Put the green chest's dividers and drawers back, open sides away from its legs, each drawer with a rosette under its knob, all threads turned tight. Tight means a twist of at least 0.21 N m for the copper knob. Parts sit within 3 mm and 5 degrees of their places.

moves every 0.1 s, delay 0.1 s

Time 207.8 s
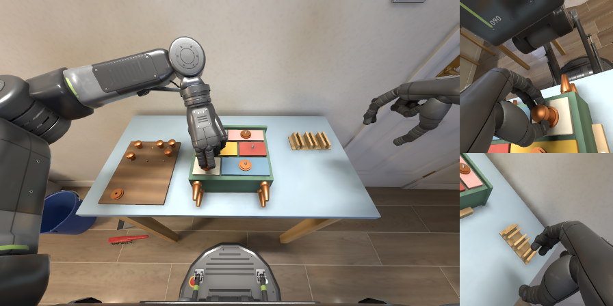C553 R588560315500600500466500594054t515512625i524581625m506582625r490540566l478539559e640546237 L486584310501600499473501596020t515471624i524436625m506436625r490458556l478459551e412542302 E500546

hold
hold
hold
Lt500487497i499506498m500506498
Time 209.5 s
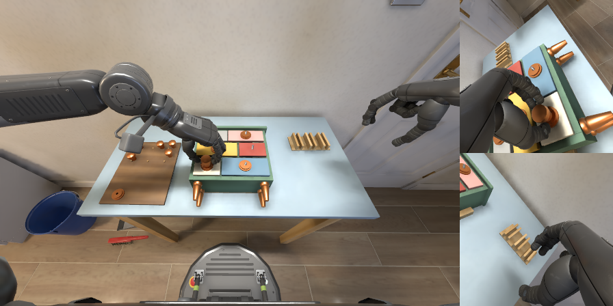C553 R588561315500600500466500594054t515512625i524581625m506582625r490540566l478539559e640546238 L486584311499600500401499483029t515475624i523431625m506431625r490459562l478460555e389531283 E500546

L500499499500459500500r500500502
L500499499500459500500r500500502l500500502e516472501
L499499500500457500500r500500502
L499498500500455500500
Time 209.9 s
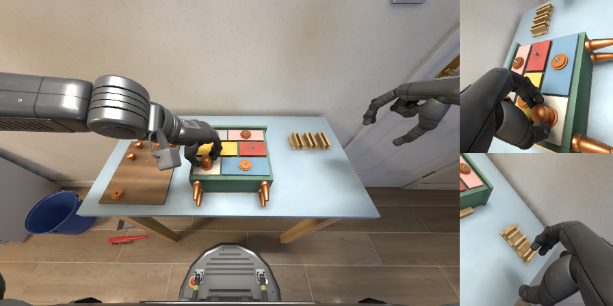C553 R588560315500600500466500594054t515512625i524581625m506582625r490540566l478539559e640546238 L486584310500600500426499433029t515475624i523431625m506431625r490460565l479461558e391520281 E500546

L500498501500451500500l500499501e542473518
L500499500500446500500
L500500500500443500500e562472520
L500500500500441500500l501500500
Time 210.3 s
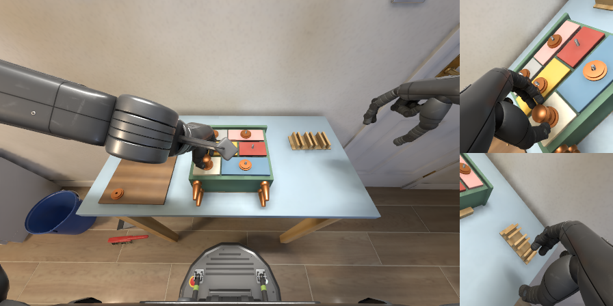C553 R588560315500600500466500594054t515512625i524581625m506582625r490540566l478539559e640546238 L486584310500600499485499401029t515475624i523431625m506431625r490460566l478461560e406509287 E500546

L499499500500441501500e562483513
L499499499500441501500
L499499499500441500500
L499500499499442500500e537502508
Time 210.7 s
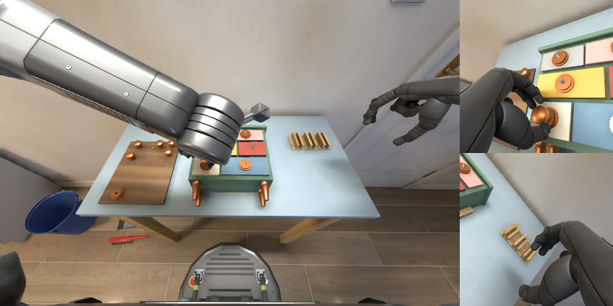C553 R588560315500600500466500594054t515512625i524581625m506582625r490540566l478539559e640546238 L485583310500600500563500422029t515475624i523431625m506431625r490460566l479461560e430502293 E500546

L499500499499457500500
L500499499500480500500
hold
hold
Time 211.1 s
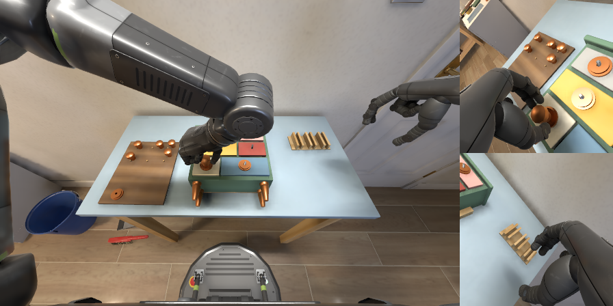C553 R588560315500600500466500594054t515512625i524581625m506582625r490540566l478539559e640546237 L485584310500600500596500470029t515475624i523431625m506431625r490460566l479461560e440503295 E500546

hold
L499500500t500497500i500503500m500504500
L499500500500501500500t500496500i500504500m500505500
Lt500496500m500505500
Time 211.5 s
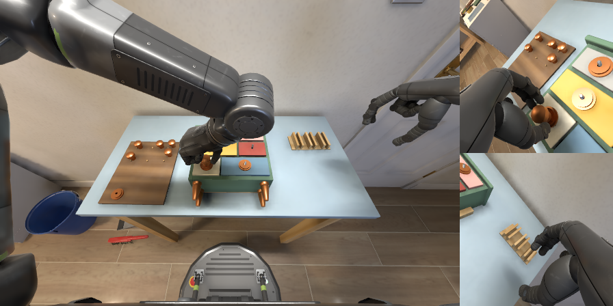C553 R588560315500600500466500594054t515512625i524581625m506582625r490540566l478539559e640546238 L485584310500600500595500470026t515474624i523433625m506433625r490460566l479461560e440503295 E500546

L499499499500501500500t500501500i500504500m500505500
L499499499500503500500i500504500m500500499
L499499499500507500500i500504500m500500499
L499499499500517500500t500492498i500502499m500505498
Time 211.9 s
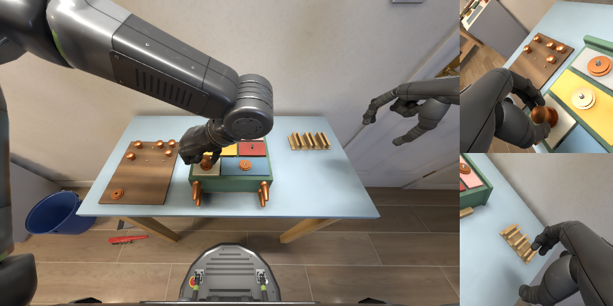C553 R588560315500600500466500594054t515512625i524581625m506582625r490540566l478539559e640546238 L485584310500600500594500467024t515475624i524436625m506435625r490460566l479461560e440503295 E500546

L499499500500528500500t501479494i499508497m499511496r500500497l500500498
L499500500500542499500t502473492i498511496m499514495
L499499499500553499500t501475492i498512496r500500497l501500497e463500492
L499499499500560500500r500500497
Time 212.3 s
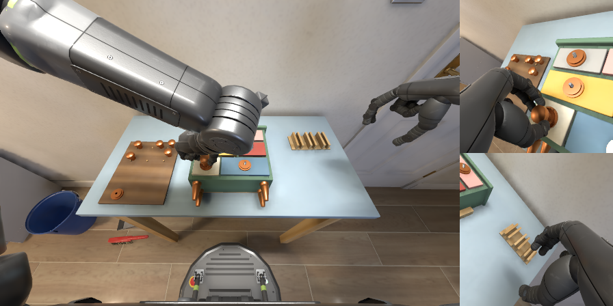C553 R588560315500600500466500594054t515512625i524581625m506582625r490540566l478539559e640546238 L485584310500600500570500428019t516471624i523437625m506437625r490460563l479461558e434503294 E500546

L499500499500560500500t501473490i498513496m500515494l501499497
L499500499500561500500t502470488i498515495m500516493r500500497e436522485
L499500499500559500500t502467486i498516494m500518492l500500498
L499500499500555500500r500499497l500500498e445523477
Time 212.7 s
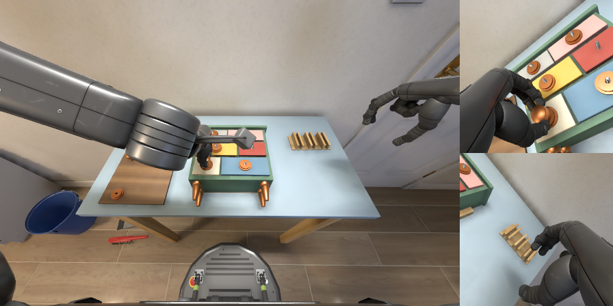C553 R588560315500600500466500594054t515512625i524581625m506582625r490540566l478539559e640546237 L486584310500600500492500400019t517471624i524437625m506437625r490460560l479460555e412508289 E500546

L499500499499551499500l500500498e456520477
L499500499500546499500m498518491r500499498l500499498
L499500500500541499500
L499500500500539500500r500499498l500499499
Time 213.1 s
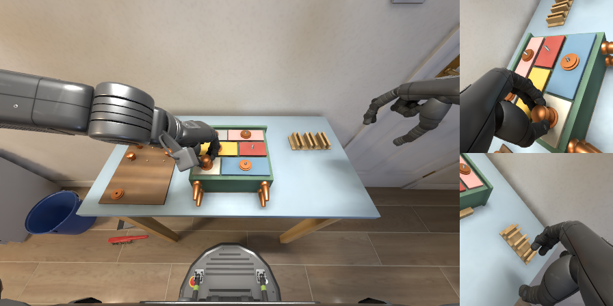C553 R588560315500600500466500594054t515512625i524581625m506582625r490540566l478539559e640546237 L486584310500600500430500429018t517471624i524438625m506437625r490459558l479460552e393516280 E500546

L499499500500538500500t501471488i497514495m500516493l500499499e489527503
L499499500500540500500t499477492i498511496m501513495r500499499e493541512
L499500500500542500500r499499499e499548518
L499500500500544500500
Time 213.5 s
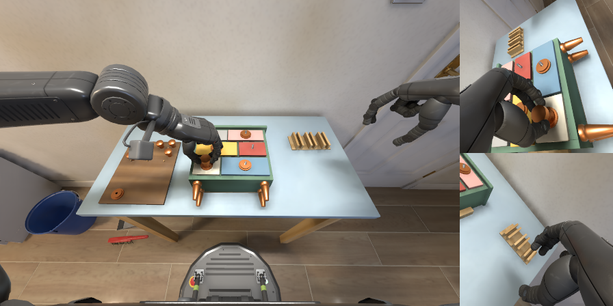C553 R588560315500600500466500594054t515512625i524581625m506582625r490540566l478539559e640546238 L486584310499600500403499476019t517471624i524437625m506437625r490458556l478459551e388529282 E500546

L499500500500549500500t499475491m500514494
L499500500500551500500t500472489i497513496m499516493
L499500500500545499500t500468487i497515495m499517492
L499499499500538500500t499467486i497516494e524508520
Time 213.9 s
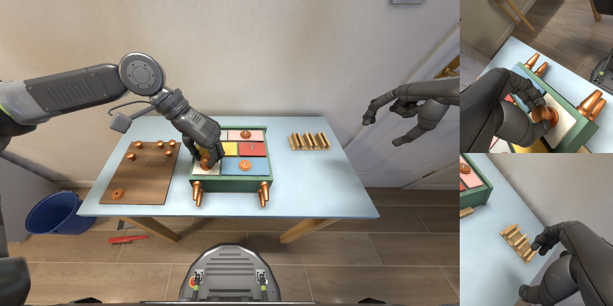C553 R588561315500600500466500594054t515512625i524581625m506582625r490540566l478539559e640546237 L486584310500600500409500542019t518471624i524437625m506438625r489457556l478458551e394541291 E500546

L499499499500534500500
L499500499501534500500t496467486e526501517
L499500499501534500500
L498499499500533500500
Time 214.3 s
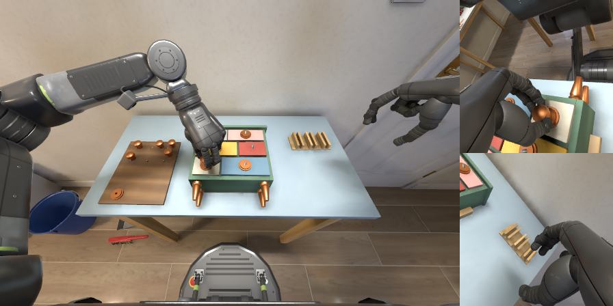C553 R588560315500600500466500594054t515512625i524581625m506582625r490540566l478539559e640546237 L486584310500600500439500579018t522470624i523436625m506439625r489457556l478458551e404544298 E500546

L498499499500533500500t492468485i498518493
L498499499500529501500e524498511
L498500499500517501500t489468486
Lt487469486
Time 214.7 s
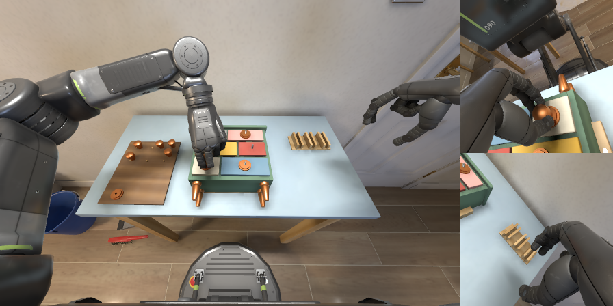C553 R588560315500600500466500594054t515512625i524581625m506582625r490540566l478539559e640546237 L485584310500600500476500597016t525469623i523436625m505440624r489457556l478458551e413544303 E500546

L498499499
L498499499501501500500t485469486
hold
Lt489472488i498516494m500512494
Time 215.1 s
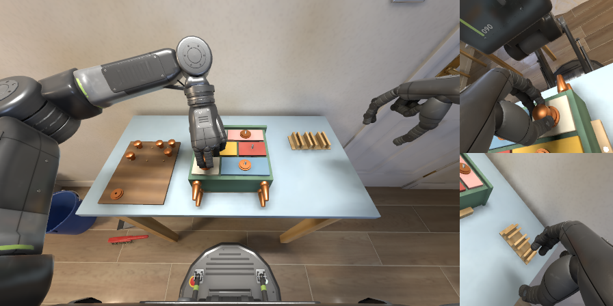C553 R588560315500600500466500594054t515512625i524581625m506582625r490540566l478539559e640546237 L485584310500600500478500598016t525469624i523436625m505440624r489457556l478458551e415544304 E500546

Lt494489497i499507498m500505498
Lt500501500i500499500m500499500
Lt500501500i500499500
Lt499502500i500499500m501498500
Lt499502500i500498500m500498500
Lt498504500i500496500m500495500r500500501
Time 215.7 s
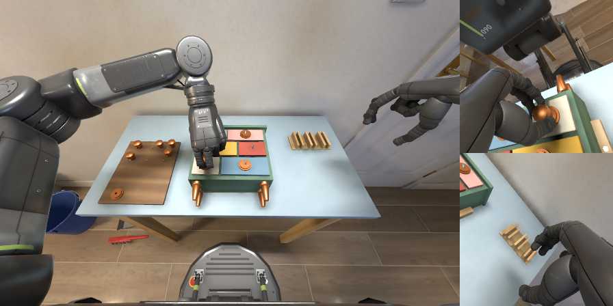C553 R588560315500600500466500594054t515512625i524581625m506582625r490540566l478539559e640546237 L485584310500600500478500598021t526472624i523434625m505438625r489457556l478458551e415543304 E500546

L499493499t494510500i500490500m501487500r501503503l500501501
L499485499t493514501i500486500m501481500r500502506l501502505
L498475499500499500500t493515501i500486500m501483501r500501504l500501504
L496469498500498500500t495510500i500492500r500500503l500501503
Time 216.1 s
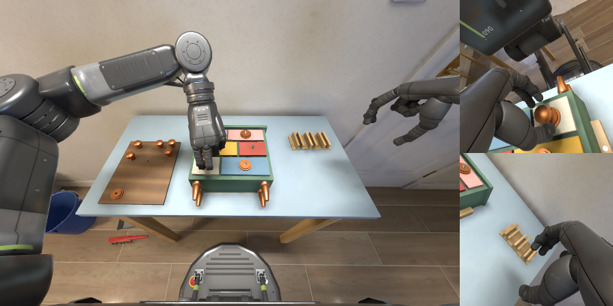C553 R588560315500600500466500594054t515512625i524581625m506582625r490540566l478539559e640546237 L485581310500600500479500598041t521481624i523424626m506425625r490460559l478460553e415542304 E500546

L487472497500494500500r500500502l501502503e487486492
L477482495500490500500m500499500r500500502l501501503e476489487
L462491493500485500500r500500502e459497478
L453497491500480500500t499500500r500500502e450503470
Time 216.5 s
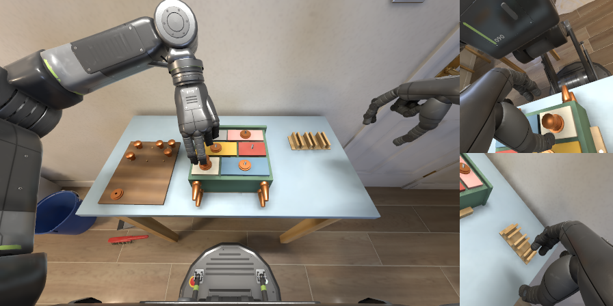C553 R588560315500600500466500594054t515512625i524581625m506582625r490540566l478539559e640546237 L480571309500600500471500596060t516491624i523416626m506416626r490460563l479462557e410537301 E500546

L453499491500480500500r500500502l500500502e450505466
L463500492500484499500r500500502e463505471
L477505495500490500500e476506480
L489510498500495500500e488507490
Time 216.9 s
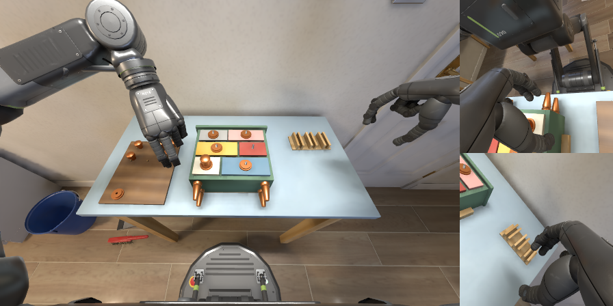C553 R588560315500600500466500594054t515512625i524581625m506582625r490540566l478539559e640546237 L464571306500600500447500585060t515491624i523416626m506415626r490460565l478461559e392539288 E500546

L496510499e496505497
Le499501499
hold
hold
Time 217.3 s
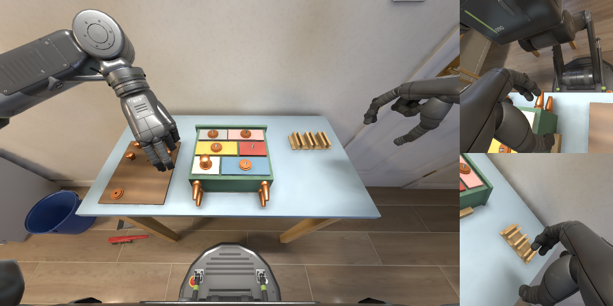C553 R588560314500600500466500594054t515512625i524581625m506582625r490540566l478539559e640546237 L461574305500600500444500583060t515491624i523416626m506415626r490460566l478461560e388541285 E500546

hold
Li500499500
Lt500504501i499494501m500510497
Lt500511501i496487501m499524485
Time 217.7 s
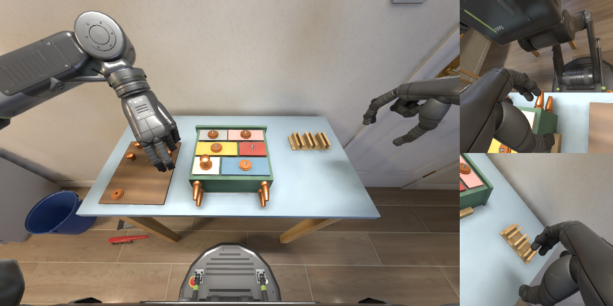C553 R588560315500600500466500594054t515512625i524581625m506582625r490540566l478539559e640546237 L461574305500600500444500583060t515491624i523415626m506416626r490460566l478461560e389541286 E500546

Lt500517500i494483499m499538463
Lt500516498i493486497m500528457
Lt500510498m501514471
hold
